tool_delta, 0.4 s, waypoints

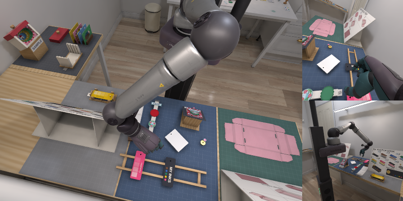R 35 655 226, 16 97 17, 79 -2 -61, 35, tips 15 13 125, 15 81 126, 6 44 74, -10 40 66, -21 39 59. Base. Camera 1644, 4 83 55, 100 -4 0

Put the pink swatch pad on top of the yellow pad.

R415493540513505454499t500500500i500501500m500500500r500500500l500500500 B500500500
